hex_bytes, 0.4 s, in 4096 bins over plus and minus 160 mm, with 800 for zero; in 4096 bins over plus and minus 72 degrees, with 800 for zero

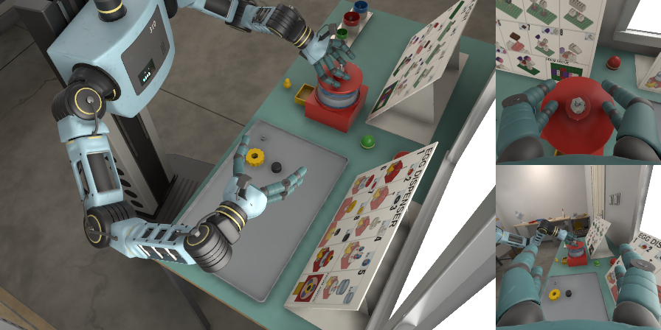R -6 731 486, 53 7 85, 84 13 -53, 112, tips 19 -66 131, 19 66 131, -19 66 131, -19 -66 131. L 202 885 888, 76 61 -23, -29 0 -96, 64, tips 19 40 131, 19 -40 131, -19 -40 131, -19 46 130. Base. Camera 1061, -6 83 55, 100 7 0

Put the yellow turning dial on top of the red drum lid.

80080180480080080000080080080080080080080080080080080080092497C5A67AB7F28396CA8008008008008008008008008008007D280E800800800
